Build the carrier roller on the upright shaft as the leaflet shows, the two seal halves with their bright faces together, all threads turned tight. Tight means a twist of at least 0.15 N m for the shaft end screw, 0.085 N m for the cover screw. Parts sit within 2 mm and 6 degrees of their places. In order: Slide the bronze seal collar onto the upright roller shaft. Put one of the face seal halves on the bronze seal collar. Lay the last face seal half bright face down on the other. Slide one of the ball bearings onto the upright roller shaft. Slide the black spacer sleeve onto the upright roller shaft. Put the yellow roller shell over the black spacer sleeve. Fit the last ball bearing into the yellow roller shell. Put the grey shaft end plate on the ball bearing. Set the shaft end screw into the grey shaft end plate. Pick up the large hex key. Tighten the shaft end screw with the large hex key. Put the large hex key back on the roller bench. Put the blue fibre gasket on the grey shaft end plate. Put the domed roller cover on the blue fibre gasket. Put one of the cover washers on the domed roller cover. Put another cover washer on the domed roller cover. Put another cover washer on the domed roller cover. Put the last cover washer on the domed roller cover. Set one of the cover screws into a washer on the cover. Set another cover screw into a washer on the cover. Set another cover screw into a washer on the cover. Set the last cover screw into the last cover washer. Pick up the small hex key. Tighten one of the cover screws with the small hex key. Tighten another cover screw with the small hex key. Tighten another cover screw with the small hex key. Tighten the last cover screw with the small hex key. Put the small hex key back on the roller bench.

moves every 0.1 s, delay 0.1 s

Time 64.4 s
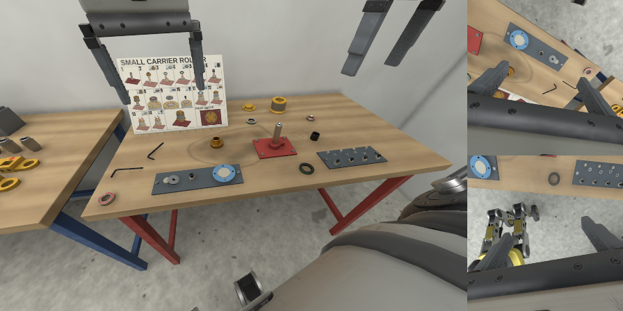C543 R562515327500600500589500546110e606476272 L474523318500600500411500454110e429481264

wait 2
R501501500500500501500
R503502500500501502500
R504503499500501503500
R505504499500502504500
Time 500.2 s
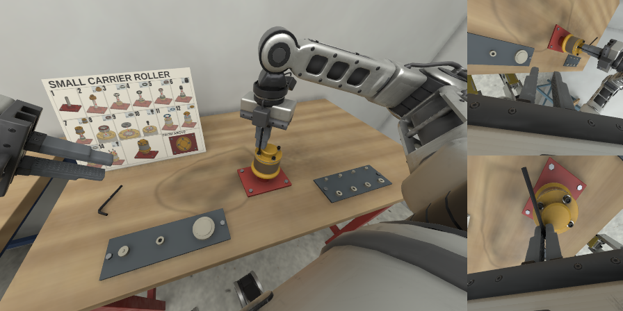C543 R522564333500600500584500446005e591526323 L453542294562571533563429533023e380519217

hold
R500501500
hold
R500501500500501500500
R500501500500503500500
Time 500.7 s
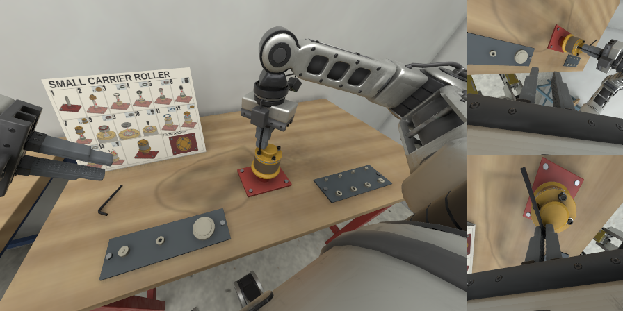C543 R522564333500600500580500440005e592526323 L453542294562571533563429533023e380519217

R500501500500505500500
R500501500500504500507
R500501500500502500500
hold
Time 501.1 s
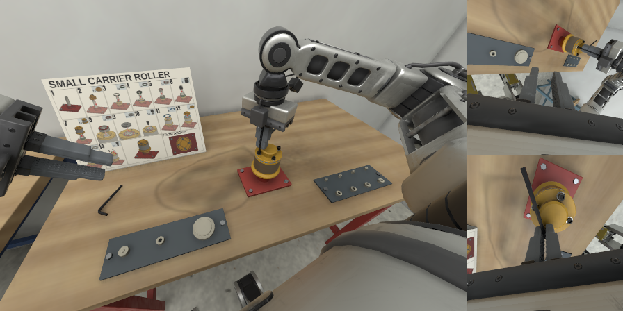C543 R522564333500600500577500436005e591526323 L453542294562571533563429533023e380519217

hold
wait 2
R500500500500496500490
R500500500500492500500
R499500500500493500500
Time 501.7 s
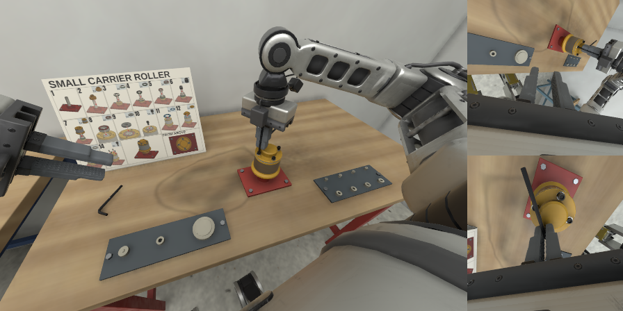C543 R522564333500600500579500439005e591526323 L453542294562571533563429533023e380519217

R499499500500495500500
hold
R500498500500498500500
R500496500500497500500
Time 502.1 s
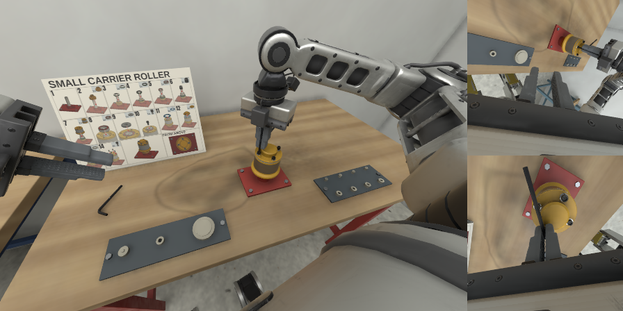C543 R522564333500600500583500444004e591526324 L453542294562571533563429533023e380519217

R500496500
hold
R500499500500499500500
R500500500
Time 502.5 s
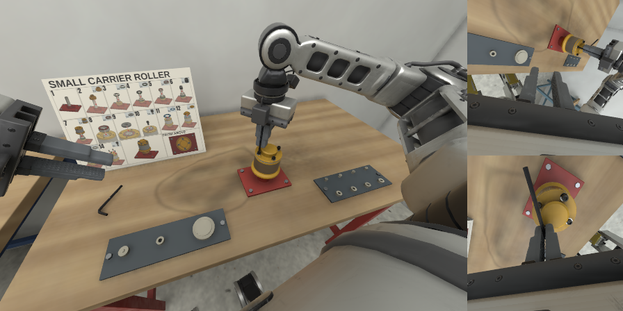C543 R522563333500600500584500446004e591526324 L453542294562571533563429533023e380519217

hold
hold
hold
R500493500
R500487500500498500500
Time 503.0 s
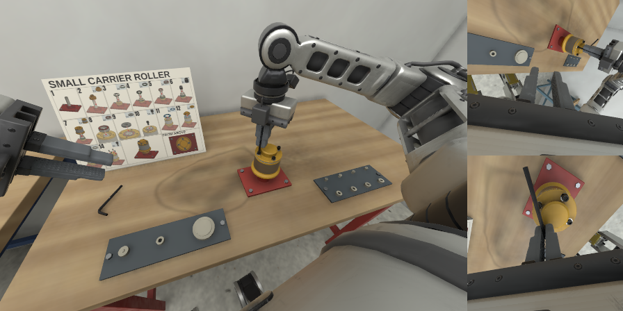C543 R522563333500600500585500447004e591525324 L453542294562571533563429533023e380519217

R502489500500483500500
R504495500500466500500
R506497500499453500500
R507497499499445500500e506499496
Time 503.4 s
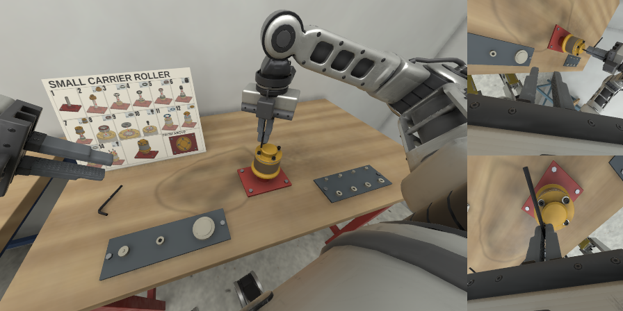C543 R523559333500600500598500478004e591525323 L453542294562571533563429533023e380519217

R508497499500442500500e508498495
R508497500500442500500e506499496
R507497500500442500500
R507497500500442500500
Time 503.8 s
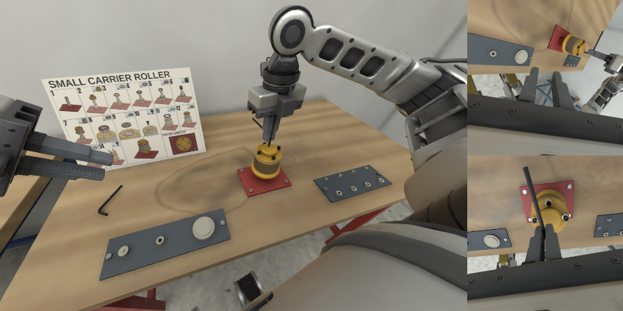C543 R526558333500600500581500559004e594525322 L453542294562571533563429533023e380519217

R507498499500442500500
R507499499500442500500
R507499500500441500500
R508500500500441500500
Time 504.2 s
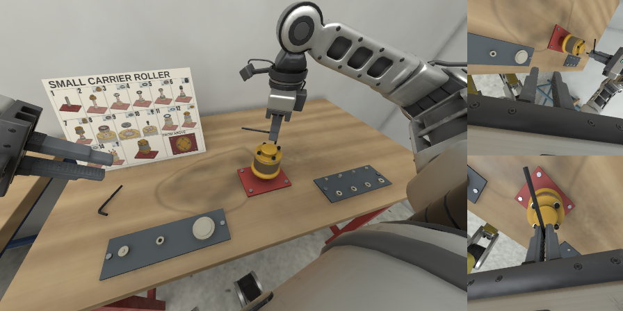C543 R529557333500600500508500600004e596526320 L453543294562571533563429533023e380519217

R508501499500442500500e507499495
R507502499500442500500e507498495
R507502500500442500500
R507503500500442500500
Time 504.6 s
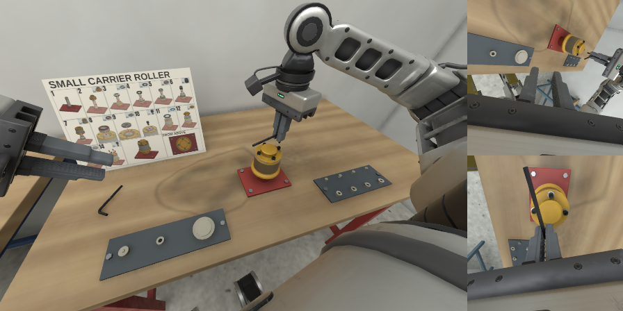C543 R532557333500600500429500571004e599526318 L453543294562571533563429533023e380519217

R507503499500441500500
R507503499500442500500
R507503500500443500500
R507504500500445500500
